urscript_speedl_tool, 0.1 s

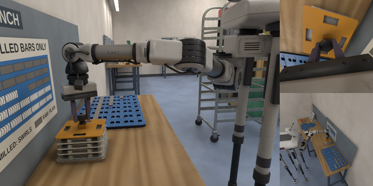R -211 249 666, -1 100 0, -86 -1 -51, 33. Base. Camera 377, -1 24 97, 100 3 0

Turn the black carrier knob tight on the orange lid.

speedl(in_tool([0.000, 0.000, 0.000, 0.00, -0.01, 1.91]), a=5)
rq_move(196)
set_base([0.000, 0.000, 0.00])
